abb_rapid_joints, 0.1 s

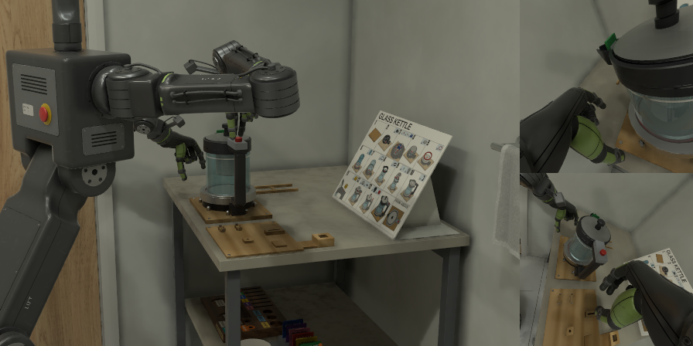R joints 97 67 -83 136 79 -68 41, 378 -165 270, -1 1 -100, 84 54 0, 27, tips 15 26 124, 23 68 125, 6 68 125, -10 40 66, -22 39 59. L joints 37 45 -55 118 15 -73 80, 504 166 93, 21 -20 -96, -95 -26 -16, 54, tips 15 1 124, 15 -94 125, 6 -44 74, -10 -40 66, -21 -39 60. Torso joints 453. Base. Camera -842 -1546 623, 67 71 -24, 73 -69 0
T_ROB_R: MoveAbsJ [97.1,66.7,-83.0,136.2,78.8,-67.9,40.8], vmax, fine, tool0;
T_ROB_R: g_MoveTo 26.8;
T_ROB_R: Set_thumb [15.1,26.0,124.0];
T_ROB_R: Set_index [23.4,67.7,125.4];
T_ROB_R: Set_middle [6.4,67.9,124.9];
T_ROB_R: Set_ring [-10.1,40.2,66.0];
T_ROB_R: Set_little [-21.6,39.4,59.4];
T_ROB_L: MoveAbsJ [37.1,45.1,-54.9,117.7,14.9,-73.3,80.1], vmax, fine, tool0;
T_ROB_L: g_MoveTo 54.5;
T_ROB_L: Set_thumb [15.3,0.6,124.4];
T_ROB_L: Set_index [15.4,-94.2,125.3];
T_ROB_L: Set_middle [6.1,-43.6,73.9];
T_ROB_L: Set_ring [-9.8,-40.1,65.8];
T_ROB_L: Set_little [-21.4,-39.4,59.5];
Set_torso [452.7];
Set_base [0.0,0.0,0.0];

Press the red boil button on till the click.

T_ROB_R: MoveAbsJ [97.0,66.7,-83.0,136.2,78.7,-67.8,40.8], vmax, fine, tool0;
T_ROB_R: g_MoveTo 26.9;
T_ROB_R: Set_thumb [15.4,26.3,123.9];
T_ROB_R: Set_index [23.2,68.4,125.4];
T_ROB_R: Set_middle [6.4,67.8,125.0];
T_ROB_R: Set_ring [-10.1,40.2,65.4];
T_ROB_R: Set_little [-20.9,39.5,58.9];
T_ROB_L: MoveAbsJ [41.2,50.1,-55.7,116.7,24.3,-65.2,70.0], vmax, fine, tool0;
T_ROB_L: g_MoveTo 54.3;
T_ROB_L: Set_thumb [15.0,0.9,124.3];
T_ROB_L: Set_middle [6.1,-43.6,74.0];
T_ROB_L: Set_ring [-9.8,-40.1,65.9];
T_ROB_L: Set_little [-20.9,-39.1,58.8];
Set_base [-0.1,0.0,0.0];
